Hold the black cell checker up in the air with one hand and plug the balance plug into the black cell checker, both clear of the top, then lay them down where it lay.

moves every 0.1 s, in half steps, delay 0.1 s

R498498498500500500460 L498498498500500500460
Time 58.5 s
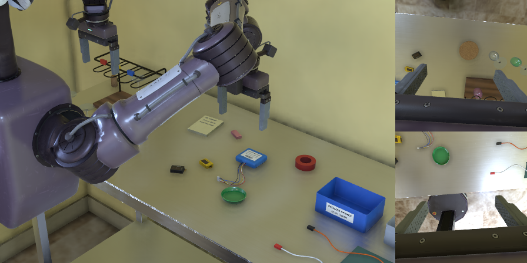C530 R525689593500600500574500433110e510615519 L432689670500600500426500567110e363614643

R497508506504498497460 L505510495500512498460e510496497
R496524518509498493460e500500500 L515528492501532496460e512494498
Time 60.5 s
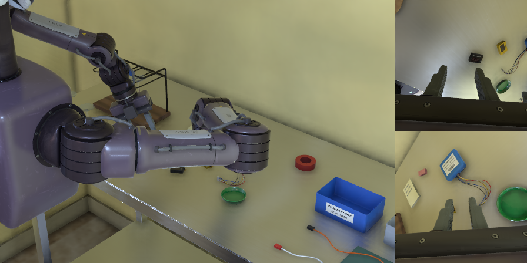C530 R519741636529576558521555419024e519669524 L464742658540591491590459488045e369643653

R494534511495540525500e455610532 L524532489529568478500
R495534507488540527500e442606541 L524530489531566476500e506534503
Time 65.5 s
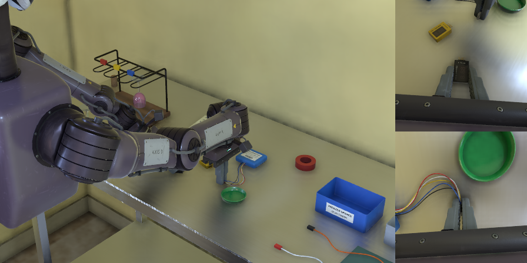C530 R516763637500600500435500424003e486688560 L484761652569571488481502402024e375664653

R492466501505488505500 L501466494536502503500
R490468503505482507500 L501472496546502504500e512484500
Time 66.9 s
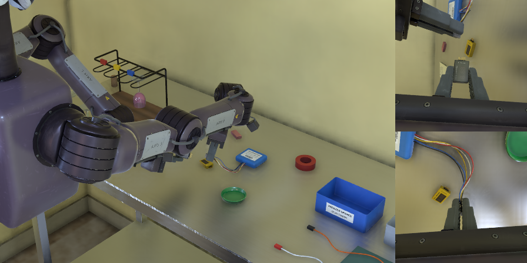C530 R507751648475596511487508401003e486679564 L489746648563542566470591471024e402658644

R481490504507476509500e493492507 L507488493550500505500
R480492499507478509500e495494505 L507490495544500504500
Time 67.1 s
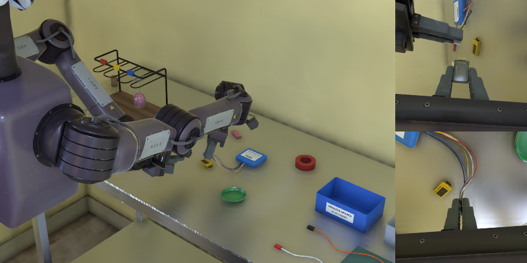C530 R505750649470595510496510401003e485679565 L490745648562529572468594489024e408660640

R484494498505484507500e497492504 L505492495536502503500
R486494496504490503500e496498503 L504494497526502503500
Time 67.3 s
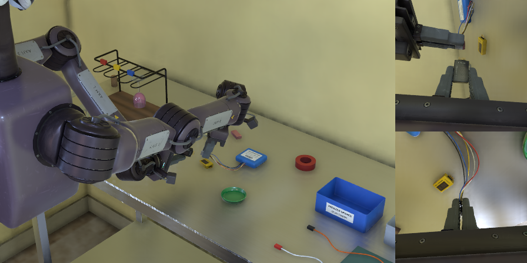C530 R504750650467594510502512401003e485678565 L490744647563520575467594503024e412662637

R489492494502494500500e494506501 L504496499516500502500
R489494492e494508501 L502498498
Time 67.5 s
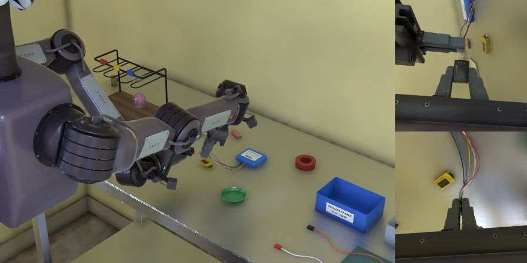C530 R503749650466594510505512401003e484679565 L491744647562515577466594509024e413664636

L500498498502500500500
hold
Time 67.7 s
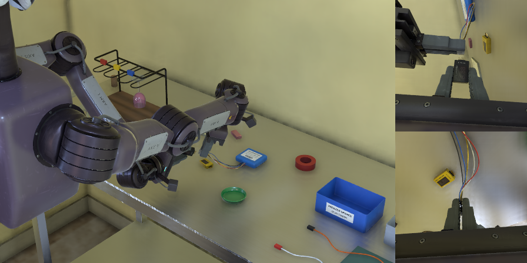C530 R502749650466594510505512401003e483680565 L491744647562515577466593510024e413664635

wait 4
L496498499
hold
